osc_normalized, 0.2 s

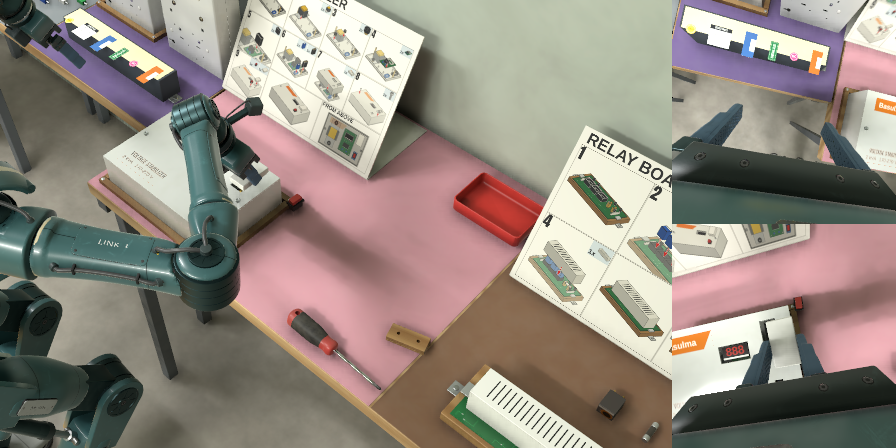R 492 -255 131, 42 0 -91, 0 -100 0, 35. L 447 219 183, 43 -1 -90, 0 -100 1, 110. Base. Camera -177 -1083 1214, 48 44 -76, 67 -74 0

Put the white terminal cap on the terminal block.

[0.052, 0.120, -0.043, 0.000, 0.000, 0.000, 1.00, 0.000, 0.000, 0.000, 0.000, 0.000, 0.000, -1.00, 0.000, 0.000, 0.000]
